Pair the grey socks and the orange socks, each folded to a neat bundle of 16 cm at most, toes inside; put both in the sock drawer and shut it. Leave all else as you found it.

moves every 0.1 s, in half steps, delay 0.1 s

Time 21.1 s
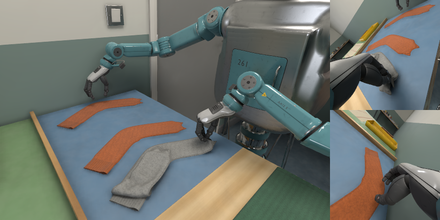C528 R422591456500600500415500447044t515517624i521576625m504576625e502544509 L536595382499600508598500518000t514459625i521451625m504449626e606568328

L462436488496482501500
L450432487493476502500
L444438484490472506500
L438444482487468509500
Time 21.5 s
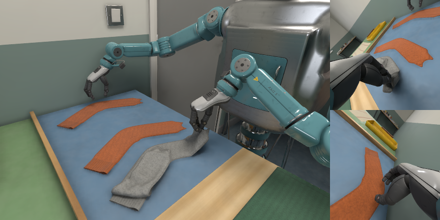C528 R422591456500600500415500447044t515517624i521576625m504576625e502544509 L528583379498600505595501530000t514459625i521451625m504449626e594564330

L435450480487468511500
L429458472489472510500e444464519
L422468464491474510500
L419478455491476512500
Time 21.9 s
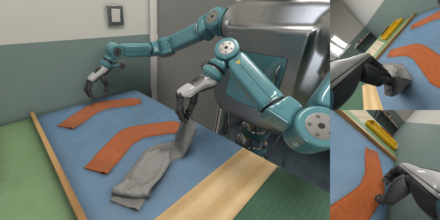C528 R422591456500600500415500447044t515517624i521576625m504576625e502544509 L514573374491599495586510550000t514459625i521451625m504449626e581558336

L418490448491478512500
L429508439491480512500
L441524430491480512500e496490493
L453538424491480510500
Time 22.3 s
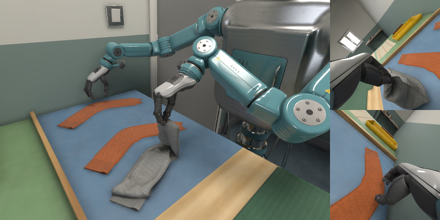C528 R422591456500600500415500447044t515517624i521576625m504576625e502544509 L497570363485598487576520562000t514459625i521451625m504449626e574553338

L463546427491480510500
L473554444491482510500
L480560458492484508500
L485562469492484508500
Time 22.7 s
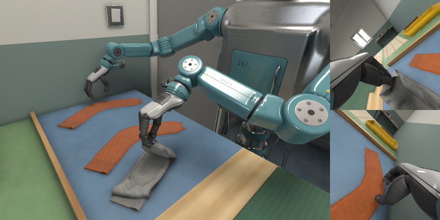C528 R422591456500600500415500447044t515517624i521576625m504576625e502544509 L489579348481596478564529571000t514459625i521451625m504449626e575553338

L489560477492486506500
L492550482492488506500
L492538483495490505500t502486495i499508497
L493524488t502495497i500500499m500498499e496498507
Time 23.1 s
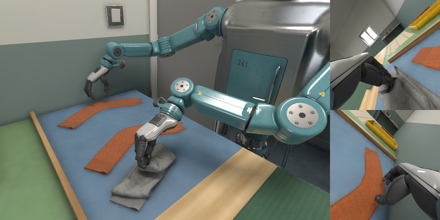C528 R422591456500600500415500447044t515517624i521576625m504576625e502544509 L486591342479593471555536576000t514459625i521451625m504449626e575557342

L496510491500498502500t501511500i501486502m500487500
L498500493t501522500i501477501m500481500
L497498495t501522500i501474500m500479500
L495496495i500483498
